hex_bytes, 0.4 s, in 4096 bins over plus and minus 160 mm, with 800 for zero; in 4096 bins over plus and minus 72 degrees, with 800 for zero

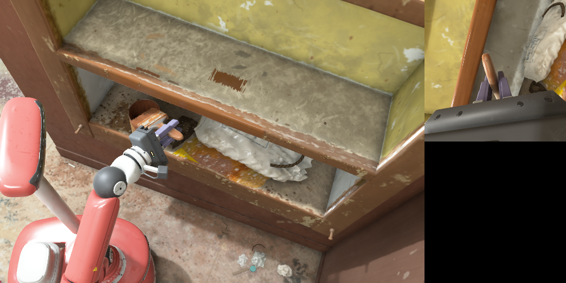R -34 818 493, 63 11 77, 36 84 -41, 14. Camera 1095, 7 87 48, 100 -8 0

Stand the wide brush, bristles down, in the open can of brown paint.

624836A6581A7AE76CFFF
